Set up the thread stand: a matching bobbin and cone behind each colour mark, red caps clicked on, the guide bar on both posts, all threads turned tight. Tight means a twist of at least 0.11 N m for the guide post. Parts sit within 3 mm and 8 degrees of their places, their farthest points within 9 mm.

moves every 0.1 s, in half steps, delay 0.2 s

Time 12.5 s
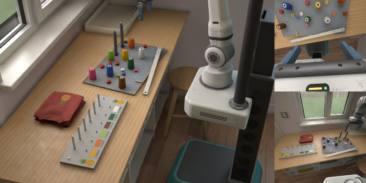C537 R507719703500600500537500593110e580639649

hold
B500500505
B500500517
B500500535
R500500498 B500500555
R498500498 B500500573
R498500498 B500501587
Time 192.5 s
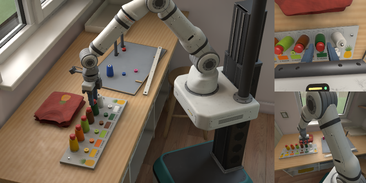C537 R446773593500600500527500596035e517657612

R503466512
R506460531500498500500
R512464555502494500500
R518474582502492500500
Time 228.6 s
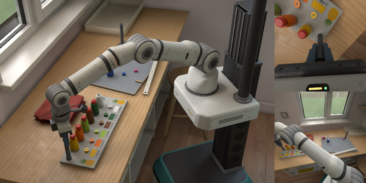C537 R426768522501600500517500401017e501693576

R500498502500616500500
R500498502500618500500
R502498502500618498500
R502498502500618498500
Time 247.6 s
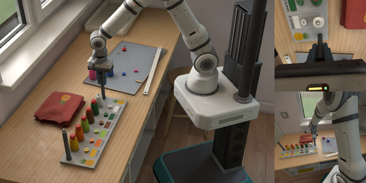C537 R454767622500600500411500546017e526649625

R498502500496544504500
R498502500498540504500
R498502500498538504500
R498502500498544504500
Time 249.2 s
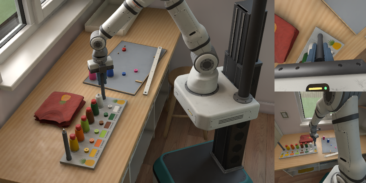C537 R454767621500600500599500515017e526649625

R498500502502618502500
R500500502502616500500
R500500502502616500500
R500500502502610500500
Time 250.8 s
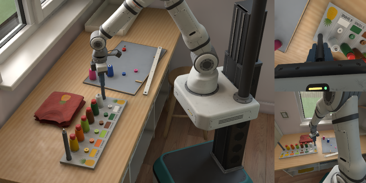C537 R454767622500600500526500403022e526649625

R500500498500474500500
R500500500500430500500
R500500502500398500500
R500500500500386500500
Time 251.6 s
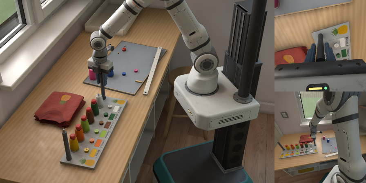C537 R454768622500600500596500473024e526649625

R500500500500384500500
R500500500500384500500
R500500500500384500500
R500500500500382500500
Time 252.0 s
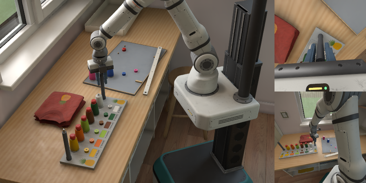C537 R454768622500600500585501553024e526649626

R500500500500382500500
R500500500500384500500
R500500500500384500500
R500500500500382500500
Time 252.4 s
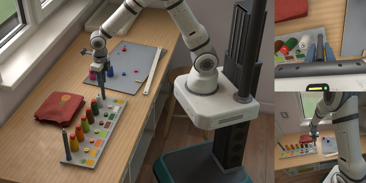C537 R454768622500600499518501598024e526649626

R500500500500382500500
R502498500500384500500
R502498500500384500500
R500500500500384500500
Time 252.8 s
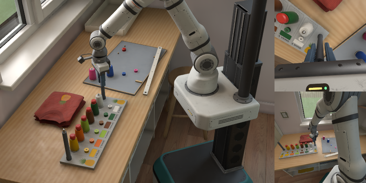C537 R454768622501600499439501579024e525650626

R500500500500382502500
R500500500500382502500
R502498500500384500500
R500500500500384500500
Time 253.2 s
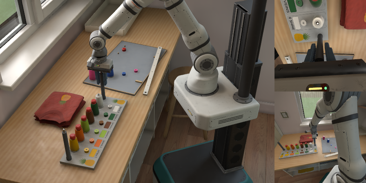C537 R454767622500600499400501508024e526650626

R500500500500384500500
R500500500500382500500
R500500500500382500500
R500500500500384502500
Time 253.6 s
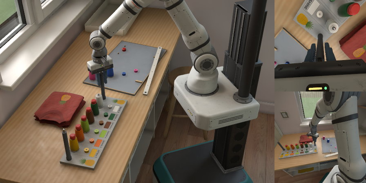C537 R454767622501600500427501432024e525650625

R500500500500408502500
R500498500500452500500
hold
hold
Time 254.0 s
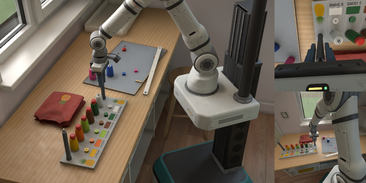C537 R454767621501600500481500402024e526650625

R502500500500502500491
hold
R500500500500500500500
hold
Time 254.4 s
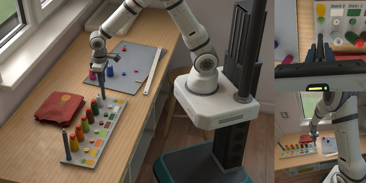C537 R454768621501600500481500402018e525650625

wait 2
R500500500500546500500
R500500500502592500500
R500500500502616500500
R500500500502616500500
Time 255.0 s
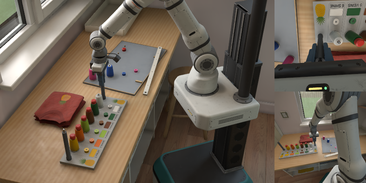C537 R454768621501600500461500408017e525650625

R500500500502616500500
R500500500502612500500
R500500500502586500500
R500500500502558500500
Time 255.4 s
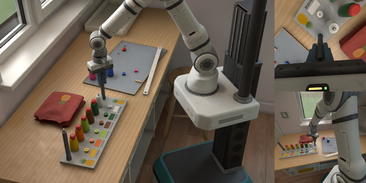C537 R454768621501600500406501466017e525650625

R500500500502542500500
R500500500502538500500
R500500500502538500500
R500498500502544498500
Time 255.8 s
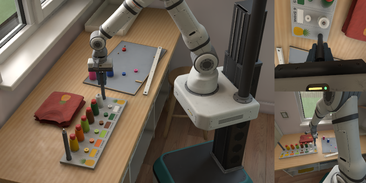C537 R454768621501600499400501508017e526650625

R500498500502570498500
R500498500502596498500
R500498500502612498500
R500498500502616498500
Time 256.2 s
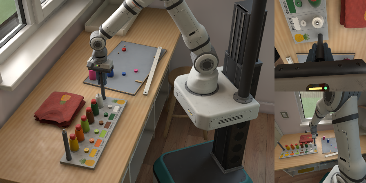C537 R454768621501600499412501548017e526650625

R500498500502618498500
R500498500502618498500
R500498500502616498500
R500498500500616498500
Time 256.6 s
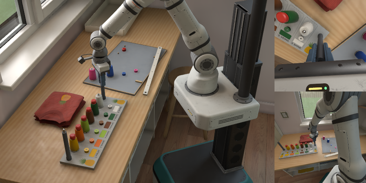C537 R454768621500600500476500597017e526650625

R500498502500618498500
R500498500500618498500
R500498502500616498500
R500498502500616498500
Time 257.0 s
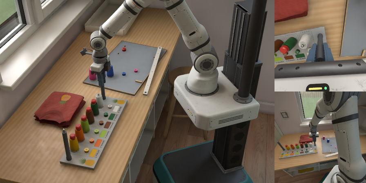C537 R454768621500600500555500583017e526650625

R500498502500618498500
R500498502500618500500
R500498502500616500500
R500498502500616500500
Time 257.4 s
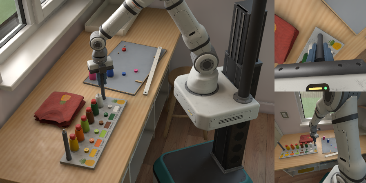C537 R454768621500600500599500515017e526650625

R500498502500618500500
R500498502500618500500
R500498500500616500500
R502498500500608500500
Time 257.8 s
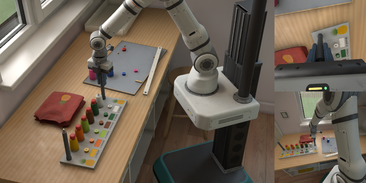C537 R454768621500600500578499437017e525650625

R502498500500570500500
R502498500500530500500
hold
hold
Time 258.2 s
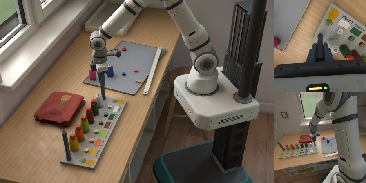C537 R454768621500600500527500404017e526650625

R500498500500498498507
hold
R502498500500500500500
hold
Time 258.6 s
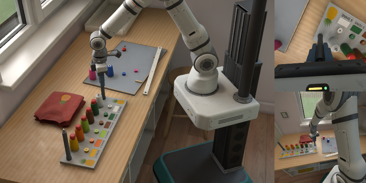C537 R454768621501600500526500403022e525650625

R500500500500492500500
R500500500500454500500
R500500500500412500500
R500498500500388500500
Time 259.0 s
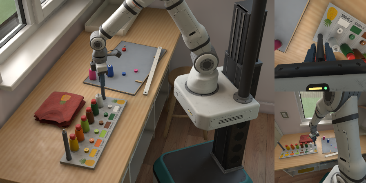C537 R454768621501600500531500405024e525650625

R500498500500384500500
R500500502500382500500
R500500502500382500500
R500500500500384500500
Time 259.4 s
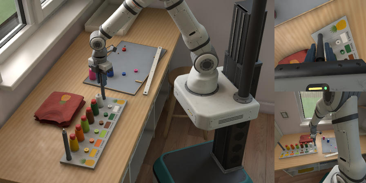C537 R454767621500600500589500454024e526650625

R500500500500384500500
R500500500500384500500
R500498500500382500500
R500498500500382500500
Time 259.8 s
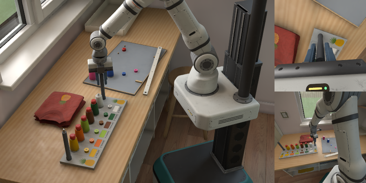C537 R454768622500600500594500535024e526650625

R500500500500384500500
R500500500500384500500
R500500500500384500500
R502500500500382500500
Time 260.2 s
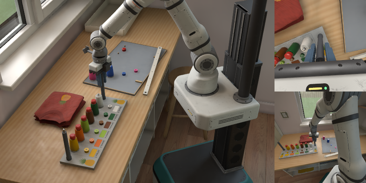C537 R454768622500600500538500593024e526650625

R502500500500382500500
R500500500500384500500
R500498500500384500500
R500500500500382500500
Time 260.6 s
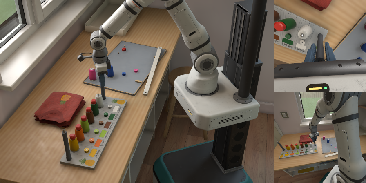C537 R454768622500600499456501590024e526649626

R500500500500382500500
R500500500500384500500
R500498500500384500500
R500498500500384500500
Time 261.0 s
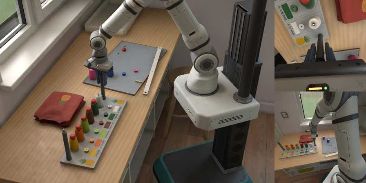C537 R454768622501600499404501528024e525650626

R500500500500382502500
R500500500500382502500
R502500500500384500500
R502500500500384500500
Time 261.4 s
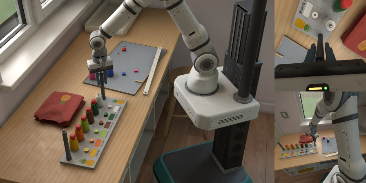C537 R454768621500600499415500448024e526650626

R500500500500390500500
R500498500500428500500
hold
R500500500
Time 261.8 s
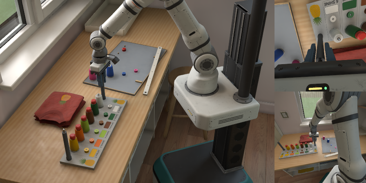C537 R454767622501600500477500403024e526650625

R500500500500500500491
hold
hold
hold
hold
